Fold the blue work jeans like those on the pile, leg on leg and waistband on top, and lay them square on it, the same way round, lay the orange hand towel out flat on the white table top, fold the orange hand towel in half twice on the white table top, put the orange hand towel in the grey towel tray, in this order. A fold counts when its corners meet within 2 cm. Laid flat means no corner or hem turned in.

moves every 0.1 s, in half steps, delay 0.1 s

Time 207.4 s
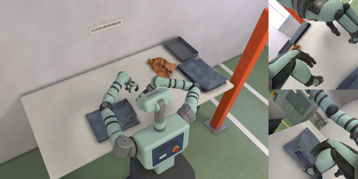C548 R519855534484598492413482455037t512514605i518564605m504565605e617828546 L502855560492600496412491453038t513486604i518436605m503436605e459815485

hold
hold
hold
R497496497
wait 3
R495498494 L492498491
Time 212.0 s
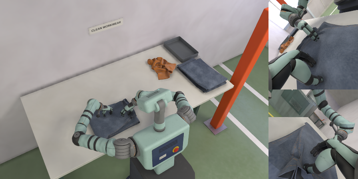C548 R490880521478597489413476457034t515518604i518564605m504565605e591851544 L454881521500600500415501448037t512485605i518436605m504436605e420835439

R503500527500506500500t496489500 L504500496500482500500
R502500526501506499500 L506502497500482500500
R502502526503506500500t496489501 L507502496499480501500
R502500526501506501500t495489501 L506500495499480501500t503501500
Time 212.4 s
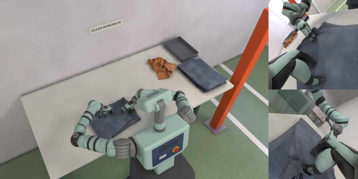C548 R490880526478597490412476460035t515516604i518564605m504565605e592850544 L455881520500600501422501437037t512485605i518436605m503436605e419833437

R500500527 L506500495500482500500
R499502525500504500500 L506502495500482500500
R497502524500506500500t495490500 L506502495499480499500t502502500
R497502524500506500500 L507500496499480499500t502502500
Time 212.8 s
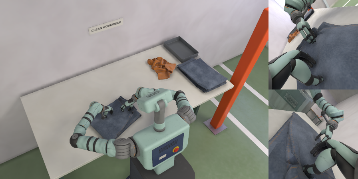C548 R490880531478597491410476463037t514515605i518564605m504565605e592849545 L456881519500600501432500427037t513485604i518435605m503436605e418832434

R497502524501506501500t495490499 L509500495500482500500m501501500
R497502524501506501500 L509502495500482500500i500502500
R498502521t494490499 L509502495500482500500i500502499
R498500515501504499500 L506500495499486501500
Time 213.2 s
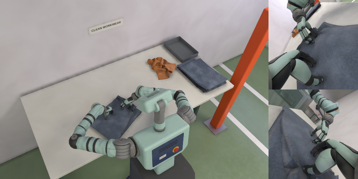C548 R489880536477597492409476468037t514515604i518564605m504565605e591849545 L458881519500600501443501418037t513486604i518435605m504436605e417831433

R498500513 L506500495499490501500
R499502511501502501500 L504500496500492500500i500502500
Rt494491500
hold
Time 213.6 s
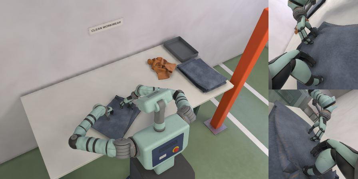C548 R488880539477597492408476470038t513514604i518564605m504565605e591849545 L459881518500600501451501413037t513485604i518436605m504436605e417831432

hold
Rt494492500 Lt500502500m499500499
hold
Lt500502501m499500500
hold
Rt494492501 Li500503501
Lt500503500
hold
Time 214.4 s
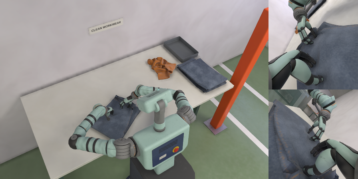C548 R488880539477597493408476470038t513514605i518564605m504565605e591849545 L459881518500600501451501413037t513485605i518436606m503436605e417831432

Rt494492500 L501502499
Li500502499m501501500
Rt494492499
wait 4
Lt500503500m500500501
hold
hold
hold
Rt494493499 Lm499500500
hold
hold
Lm500499500
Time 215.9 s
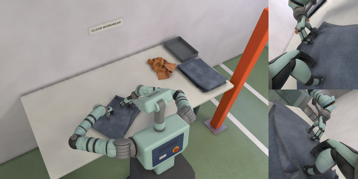C548 R488880539477597493408476470037t512515604i518564605m504565605e591849545 L459881518500600501451501413037t513486604i518436605m503436606e417831432

Lm500499499
hold
hold
Lt500503501
Lm501500500
Li500501500
Rt495492500
hold
Lt500502500m500500501
Rt495493501
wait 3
Lt499502500
Lm499500500
hold
hold
Rt496492499
R501502504 L501502499500498500500t500502499i501502499
